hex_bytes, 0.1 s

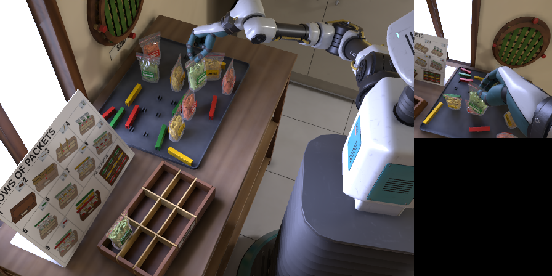R -27 973 993, -30 88 -38, -87 -8 49, 0, tips 17 46 122, 21 59 123, 4 56 121, -10 40 67, -22 39 60. Base. Camera 2044, 0 82 58, 100 0 0

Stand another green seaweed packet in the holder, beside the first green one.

8007FC7FD800800800FE780080080080080080080080080080080080080080080080D82684B
